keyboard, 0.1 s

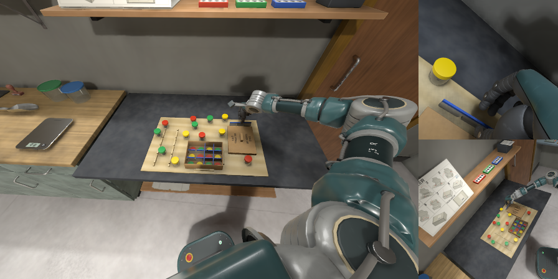R 179 546 568, 0 100 0, 1 0 100, 21, tips 15 29 125, 23 65 126, 7 65 125, -10 40 66, -21 39 60. Base. Head -21 52. Camera 610, 0 79 61, 100 0 0

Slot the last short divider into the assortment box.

-
